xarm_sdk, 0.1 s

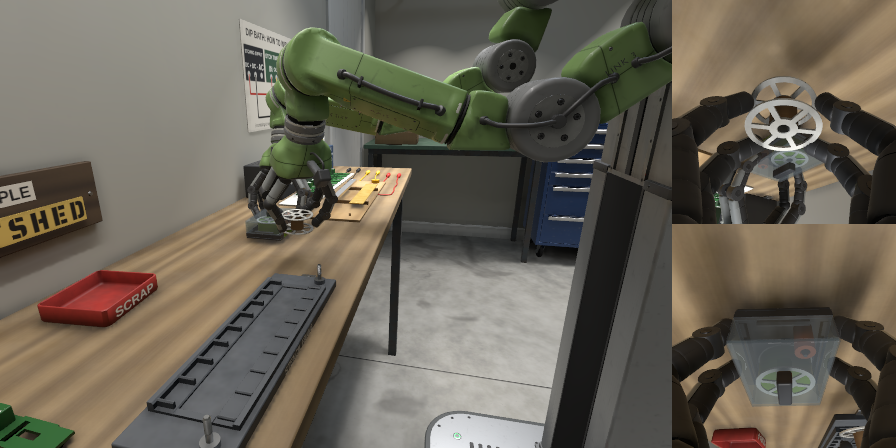R 571 1 35, 1 33 -94, -100 3 0, 67, tips 18 -42 146, 18 41 146, -18 41 146, -18 -41 146. L 482 142 77, 22 -28 -93, 79 62 0, 44, tips 19 30 146, 18 -30 146, -18 -24 145, -18 24 145. Base. Camera 265 746 267, 22 -93 -31, -97 -23 -1
right.set_servo_cartesian([570.7, 1.5, 35.2, 179.9, 19.2, -91.8])
right.set_gripper_position(450)
right.move_thumb(18.2, -41.7, 146.1)
right.move_index(18.4, 41.1, 146.2)
right.move_middle(-18.4, 41.2, 146.2)
right.move_ring(-18.4, -41.5, 146.2)
left.set_servo_cartesian([481.9, 142.2, 77.2, 179.9, 21.0, 128.2])
left.set_gripper_position(299)
left.move_thumb(19.3, 30.0, 146.1)
left.move_index(18.4, -30.3, 146.3)
left.move_middle(-18.4, -24.1, 144.8)
left.move_ring(-18.4, 23.7, 144.8)
base.move(0.0, 0.0, 0.0)

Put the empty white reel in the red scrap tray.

right.set_servo_cartesian([570.5, 1.1, 30.5, 179.9, 19.3, -91.8])
right.set_gripper_position(329)
right.move_thumb(18.2, -40.7, 146.1)
right.move_index(18.4, 41.1, 147.2)
right.move_middle(-18.4, 41.2, 147.2)
right.move_ring(-18.4, -41.5, 147.1)
left.set_servo_cartesian([492.7, 153.3, 76.5, 180.0, 21.0, 131.7])
left.set_gripper_position(199)
left.move_thumb(18.9, 15.6, 141.9)
left.move_index(18.4, -7.4, 139.3)
left.move_middle(-18.4, -9.8, 140.8)
left.move_ring(-18.4, 9.5, 140.8)
base.move(0.1, 0.0, 0.0)
